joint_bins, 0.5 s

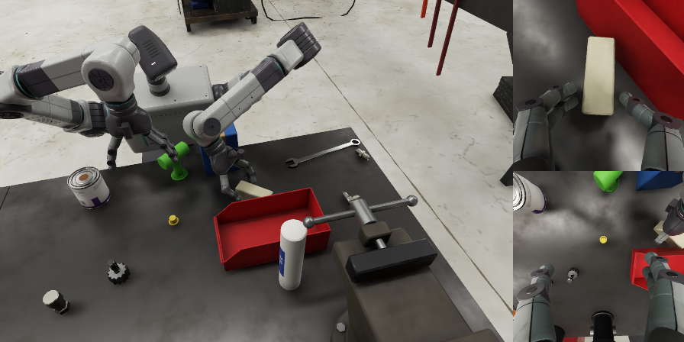R joints 159 19 -93 85 135 -106 -18, 552 -33 1150, 0 0 -100, 0 100 0, 126, tips 0 -75 146, 12 74 147, -12 74 147. L joints -9 144 51 119 -77 87 25, 525 208 949, 34 41 -85, 77 -64 0, 61, tips 0 39 145, 12 -38 147, -12 -38 146. Torso joints 87. Camera 1171 126 1674, -69 13 -71, 22 97 -3

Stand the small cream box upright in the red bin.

128 128 128 127 128 128 128 255 128 128 128 128 128 128 128 128 128 117 124 135 130 120 132 133 60 128 115 128 128 142 128 128 142 128 127
